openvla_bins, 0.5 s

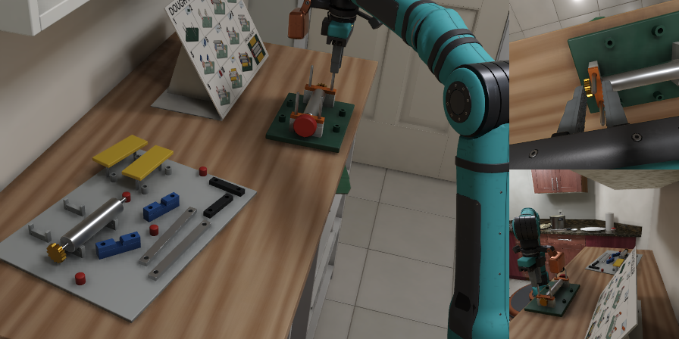R 200 -256 1639, -6 83 55, -28 51 -81, 21. Camera 807, 6 -83 -55

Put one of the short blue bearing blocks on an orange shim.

85 138 68 127 137 134 204
